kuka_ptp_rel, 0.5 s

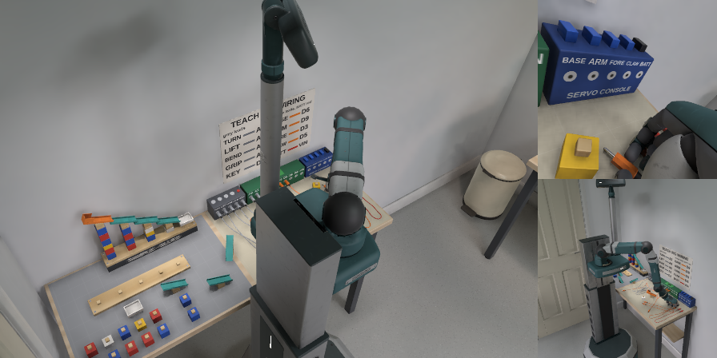R joints -48 77 93 -30 23, 415 437 -5, -12 21 -97, 86 51 0, 4, tips 18 33 105, 19 59 106, 6 43 72. Torso joints 796. Base. Camera -558 -559 1449, 39 58 -71, 84 -55 1

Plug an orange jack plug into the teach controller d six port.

GRIP(0.0)
SET_thumb({thumb_x 0.2, thumb_y 11.3, thumb_z -4.3})
SET_index({index_x 1.3, index_y -10.2, index_z -3.6})
SET_middle({middle_x 0.0, middle_y 0.2, middle_z -3.5})
